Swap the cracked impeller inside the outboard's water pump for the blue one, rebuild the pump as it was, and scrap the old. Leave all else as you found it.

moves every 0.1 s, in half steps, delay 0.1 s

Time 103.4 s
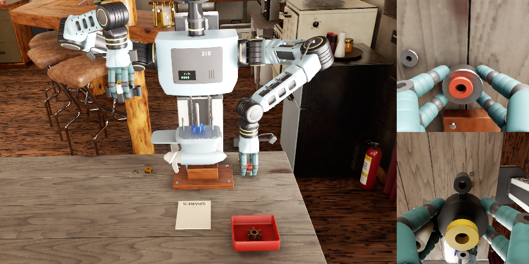C528 R437598500500600500502500600041t518471631i519529631m481528630r481472630e388566555 L533674504500600500498500400032t519524631i519475631m481477631r481523631e592586540

Ri504477493m504477492r504523492 L501468502
Ri504477493m504477492r504523492 L501476502
Ri504477493m504477492r504523492 L501484502
Ri504477493m504477492r504523492
Ri504477493m504477492r504523492
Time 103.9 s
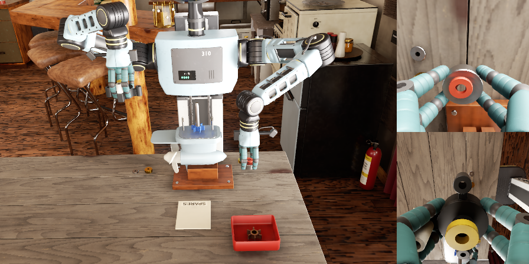C528 R437598500500600500502500600041t518471631i519529631m481528630r481472630e388566555 L533668504500600500498500400032t519524631i519475631m481477631r481523631e593584541

Ri504477493m504477492r504523492
Ri504477493m504477492r504523492
Ri504477493m504477492r504523492
Ri504477493m504477492r504523492 L499486503
Ri504477493m504477492r504523492 L499470503
Ri504477493m504477492r504523492 L501456502
Ri504477493m504477492r504523492 L501448502
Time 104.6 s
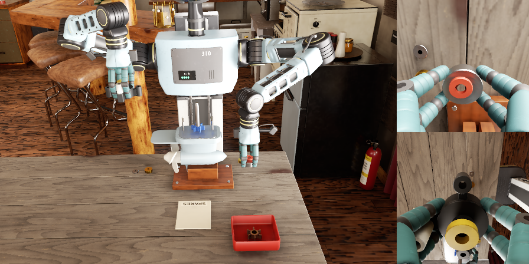C528 R437598500500600500502500600041t518471631i519529631m481528630r481472630e388566555 L533666504500600500498500400032t519524631i519475631m481477631r481523631e594583541

Ri504477493m504477492r504523492 L501444502
Ri504477493m504477492r504523492 L501444502
Ri504477493m504477492r504523492 L501444502
Ri504477493m503477492r504523492 L499446503
Ri504477493m503477492r504523492 L499446503
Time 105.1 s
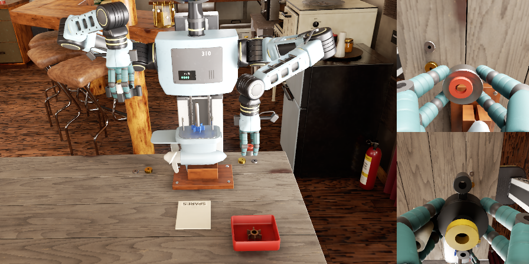C528 R437598500500600500502500600041t518471631i519529631m481528630r481472630e388566555 L533655504500600500498500400032t519524631i519475631m481477631r481523631e595580544

Ri504477493m503477492r504523492 L499444503e500478509
Ri504477493m503477492r504523492 L501444502e500478509
Ri504477493m503477492r503523492 L501444502e500478509
Ri504477493m503477492r503523492 L501444502e500480509
Ri504477493m503477492r503523492 L501444502
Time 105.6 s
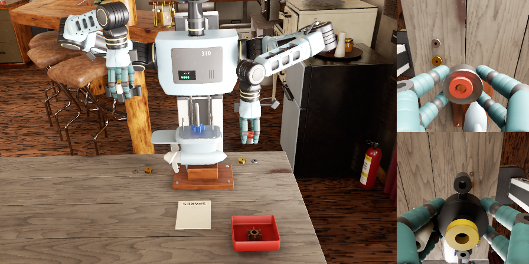C528 R437598500500600500502500600041t518471631i519529631m481528630r481472630e388566555 L533642504500600500498500400032t519524631i519475631m481477631r481523631e595575546

Ri504477493m503477492r503523492 L501444502
Ri504477493m503477492r503523492 L501444502
Ri504477493m503477492r503523492 L499446503
Ri503477493m503477492r503523492 L499446503
Ri503477493m503477492r503523492 L499444503
